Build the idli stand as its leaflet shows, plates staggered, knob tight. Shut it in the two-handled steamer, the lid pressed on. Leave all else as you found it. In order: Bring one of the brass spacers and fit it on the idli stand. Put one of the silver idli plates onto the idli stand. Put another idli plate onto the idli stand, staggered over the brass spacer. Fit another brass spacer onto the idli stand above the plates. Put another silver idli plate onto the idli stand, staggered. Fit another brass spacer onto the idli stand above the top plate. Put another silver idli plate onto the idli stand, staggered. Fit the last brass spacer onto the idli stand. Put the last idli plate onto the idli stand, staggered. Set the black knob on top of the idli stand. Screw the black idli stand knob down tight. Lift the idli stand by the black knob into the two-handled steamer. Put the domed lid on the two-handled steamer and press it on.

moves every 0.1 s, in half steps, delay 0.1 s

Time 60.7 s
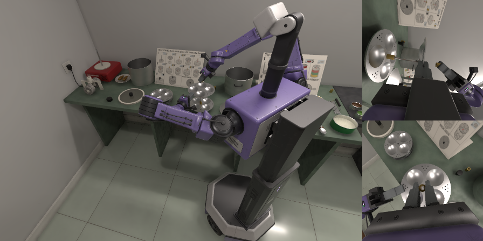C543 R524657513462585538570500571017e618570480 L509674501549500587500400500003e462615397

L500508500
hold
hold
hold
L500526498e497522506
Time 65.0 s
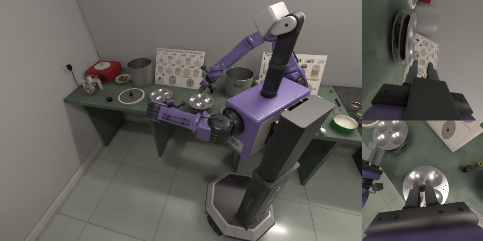C543 R524677513462585538570500571017e606574480 L463690519474501596499400501026e464630408

R500584500e438532483 L499544508
R502578498e451536502 L499530510
R500560498 L496516514
R500542500 L496508518
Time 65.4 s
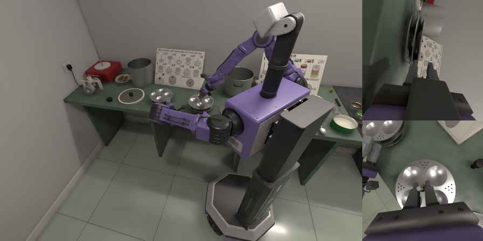C543 R524692513463585538570500571017e596579477 L463699520474501596499400501026e466636412

R500522500 L495502522
R500508498500500500513 L493500521
L495498524
L495500524
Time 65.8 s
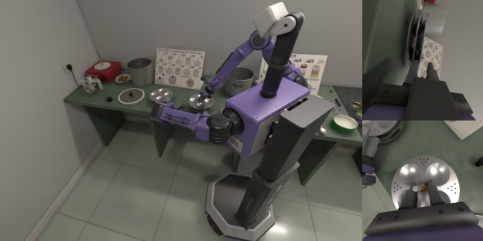C543 R524696513462585538570500571030e593582479 L462700524474501596499400501026e468637414

L496500518
R502496500
R509482493
R518462482 L500498500500500500474
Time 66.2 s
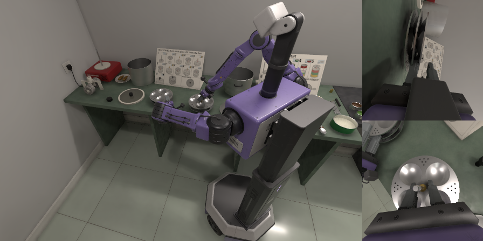C543 R524696513462585538570500571030e593582479 L461700527474501596499400501026e469638416

R532444470500502500500
R543432463498506502500e554444466
R556426468496516502500e568444466
R565428481494528503500 L500496498
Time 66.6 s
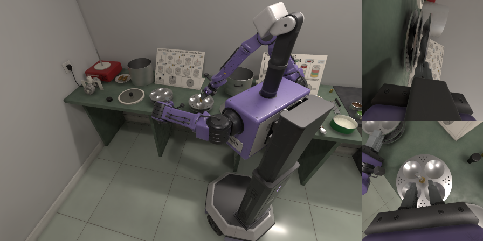C543 R530687508463585538572501570030e599575476 L461700527474502596499400502003e469638416

R573456511492538503500 L500488500
R578492539492544503500 L500478500
R578526572492546501500 L500470502
R572544593492546501500e498518536 L500468500
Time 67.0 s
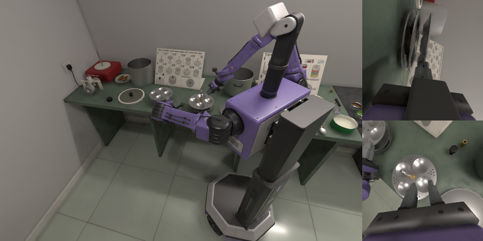C543 R542680511469586542585505552030e610569473 L461698527474502596499400502003e469637416

R562548610492546501500e492530551 L500478500
R554546619492546499500e493540562 L500488500
R546540626494544497500
R537534631494544497500
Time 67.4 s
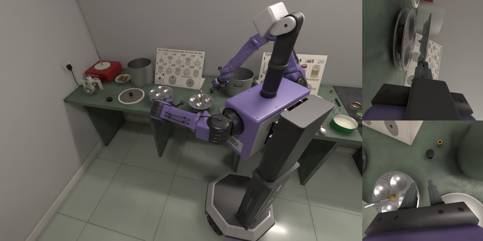C543 R551687527479588544595507531030e610573481 L461694527474502596499400502003e468634414

R528530634494544497500
R525528634495544495500
R519534631496542496500
R514536624497542494500
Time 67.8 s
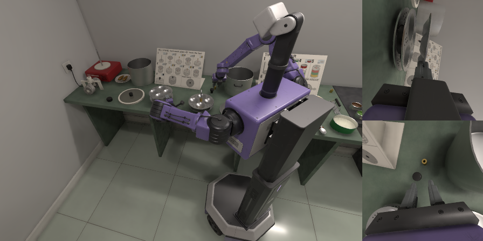C543 R557693549493590544600506505030e611584494 L461694527474502596499400502003e468634414

R508538604497542492500
R505532577497538492500
R501522542499526494500
hold
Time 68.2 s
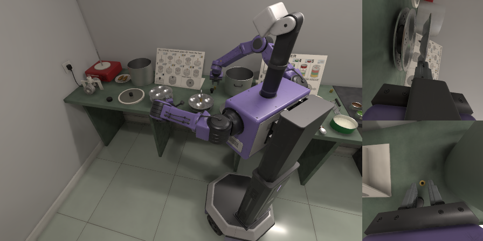C543 R559700569509591541597500478030e606599503 L461694527474502596499400502003e468634414

hold
hold
hold
R498518500
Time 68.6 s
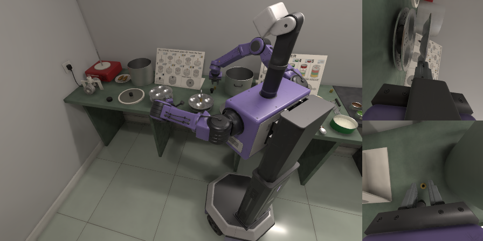C543 R559701570511591541597500474030e604602503 L461694527474502596499400502003e468634415

R498536502
R500550500
R500550502
R500542500
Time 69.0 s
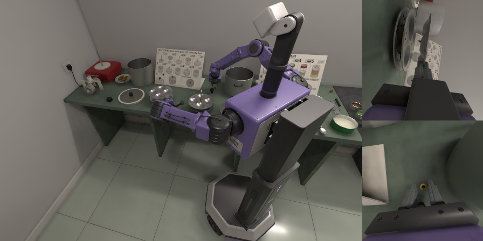C543 R558705571511591541597500474030e603605504 L461694527474502596499400502003e468634415

R500530500
R500516500
hold
R500502498
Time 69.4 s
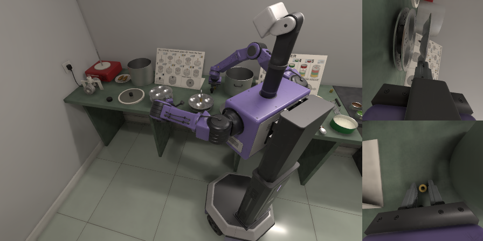C543 R558711571511591541597500475030e602609505 L461694527474502596499400502003e468634415

hold
R500500498500500500470
hold
hold
hold
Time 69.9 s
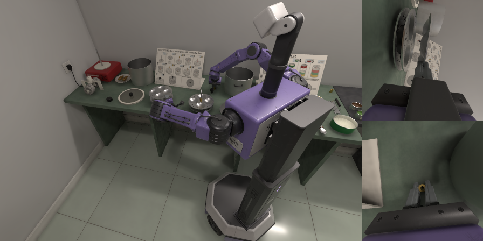C543 R558712571511591541597500475017e602609505 L461694527474502596499400502003e468634415

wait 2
R498482498e499484492
R497450494500496500500e506460487
R486416478502492500500 Le497506494
R477396457502488500500
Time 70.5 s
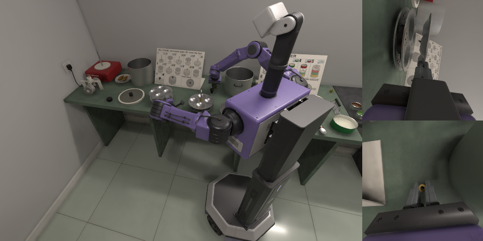C543 R558707570510591541597500476017e602607504 L461694527474502596499400502003e468634415

R464394433502486500500
R454402414502486500500
R447414403500486500500 L508484497502508502500
R444422397500486500500 L521460490502520502500
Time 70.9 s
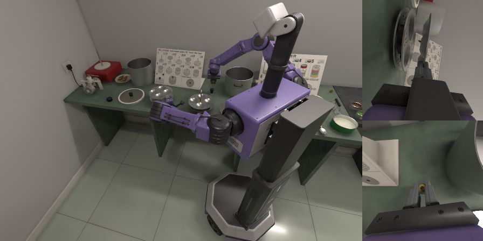C543 R552690559506590543599501484017e604593497 L461694527474502596499400502003e468635414

R442424394500488498500 L541438479502530500500
R442422394500488498500e491446441 L563434459500538500500
R442420394498490500500e491452441 L579440443502540500500
R442420396498490500500 L587448432502540500500
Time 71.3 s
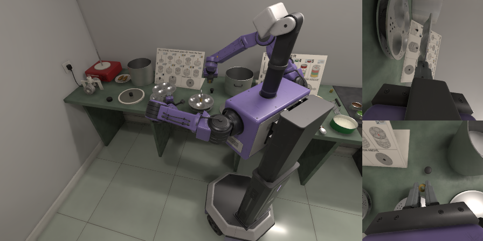C543 R542677541504590544600500491017e603582488 L469685523491502600500400502003e464629408

R441422398498490500500 L587454426502538500500
R439422400498490500500 L588452424502540500500
R441428404498492500500 L587450426502540500500
R442440415498492500500 L593444432502542500500e491474439
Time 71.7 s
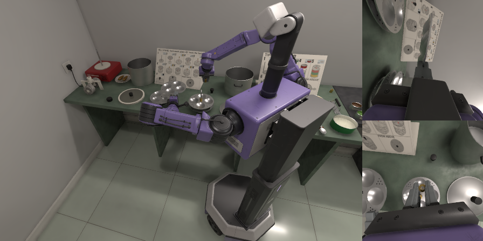C543 R532663524501590543600500497017e602575478 L483677510514501599500400501003e461622396

R453460434498494500500 L599446443502542500500
R472478462 L606452452502542500500
R489492487 L614466459502540500500
L617482463502538500500
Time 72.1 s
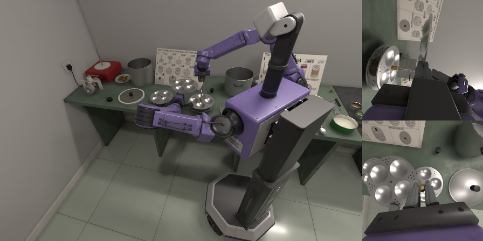C543 R525656513500590543600500500017e600573472 L500668501538501593500400500003e460617387

L613500467502534500500
L596514469502528498500
L567516476500520498500e502510520
L538512484
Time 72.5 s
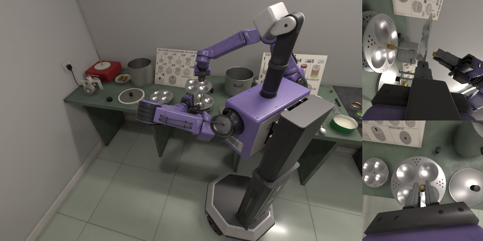C543 R525656513500591542600500500017e600573472 L517668496553500585501400500003e461614390

L515504494500504500500
hold
hold
hold
L498508500
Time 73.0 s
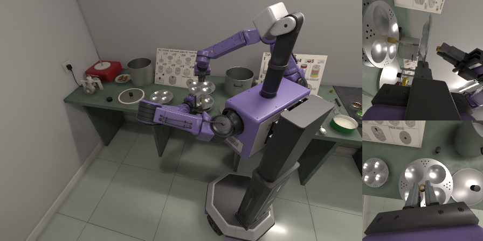C543 R525656513500591543600500500017e600573472 L521669494557500582500400500003e461616391

L496518498
L496522498
L498520500
L500514500
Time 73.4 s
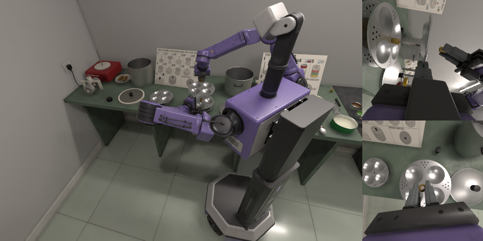C543 R525656513500591543600500500017e600573472 L521672494557500582500400500003e461617392

L500514500
L500512500
L500512500
hold
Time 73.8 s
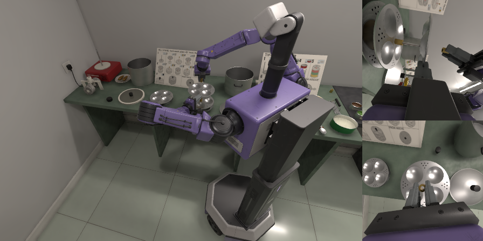C543 R525656513500591543600500500017e600573472 L521675494557500582500400500003e461618393

hold
hold
hold
L500528500
R500504500 L500556500
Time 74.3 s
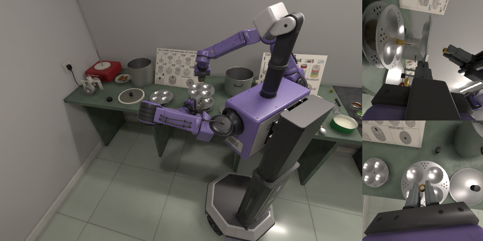C543 R525656513500591543600500500017e600573472 L521676494557500582500400500003e461619394

R500528500 L500578500
R500554500 L500580500e503554529
R500570500 L500564500
R500568500e477520507 L500544500
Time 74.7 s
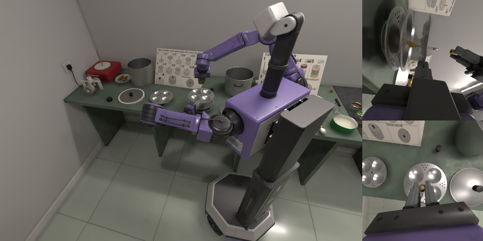C543 R525662513500591542600500500017e599575473 L521688494557500582500400500003e461625399

R500556498e481520504 L500522500
R502540500e488514503 L502508500500500500510
R502526500e492508503
R502518500e494506503
